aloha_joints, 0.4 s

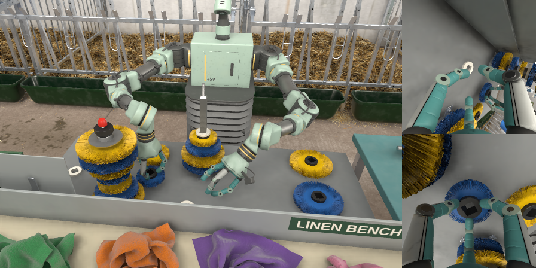R joints 86 32 -82 75 -134 116 11, 594 -224 63, 0 0 -100, -99 13 0, 42, tips 0 -29 146, 26 16 146, -24 15 146. L joints 75 22 -69 69 -113 64 -12, 696 11 91, 38 -61 -69, 68 -33 66, 56, tips 0 28 146, 7 -4 147, -63 -36 147. Torso joints 198. Base. Camera 1411 49 807, -82 -9 -57, -11 99 0
[1.310, 0.377, -1.196, 1.209, -1.978, 1.120, -0.207, 0.40, 0.000, 0.028, 0.146, 0.007, -0.004, 0.147, -0.063, -0.036, 0.147, 1.497, 0.567, -1.431, 1.313, -2.335, 2.026, 0.196, 0.30, 0.000, -0.029, 0.146, 0.026, 0.016, 0.146, -0.024, 0.015, 0.146, 0.198, 0.000, 0.000, 0.000]

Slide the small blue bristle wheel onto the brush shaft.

[1.250, 0.323, -1.205, 1.147, -1.981, 1.057, -0.239, 0.40, 0.000, 0.028, 0.146, 0.006, -0.003, 0.146, -0.063, -0.036, 0.147, 1.698, 0.612, -1.433, 1.486, -2.286, 2.237, 0.094, 0.20, 0.000, -0.001, 0.132, -0.007, -0.004, 0.125, 0.009, -0.005, 0.125, 0.198, 0.000, 0.000, 0.000]
